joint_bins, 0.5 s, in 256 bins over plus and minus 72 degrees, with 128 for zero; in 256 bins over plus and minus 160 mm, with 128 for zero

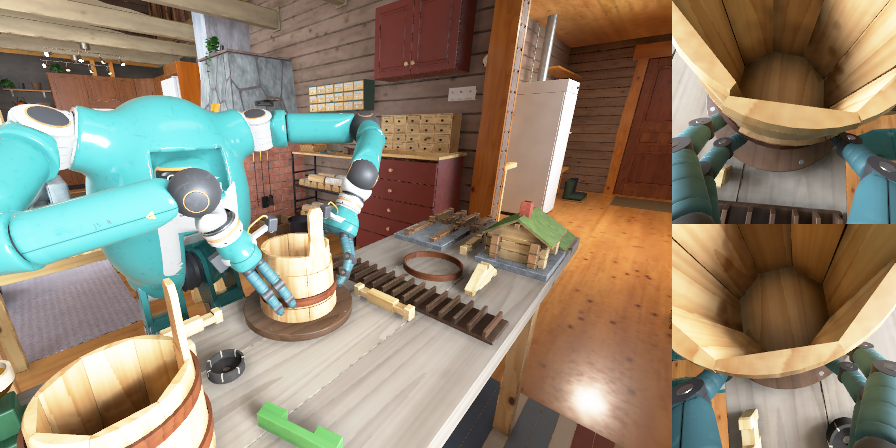R joints 64 40 -52 104 80 -76 75, 424 -1 63, -2 46 -89, 99 -10 -7, 98, tips 0 -57 146, 12 62 145, -12 53 147. L joints 78 71 -83 109 -67 45 -133, 422 130 58, -1 -57 -82, -99 -8 8, 98, tips 0 58 144, 12 -67 144, -12 -48 147. Torso joints 480. Base. Camera 888 -268 364, -68 66 -31, 70 72 -1

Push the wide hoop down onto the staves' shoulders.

127 127 127 127 127 129 127 167 128 128 128 128 128 128 128 128 128 126 127 128 127 128 127 126 169 128 128 128 128 128 128 128 128 128 128 128 128 128
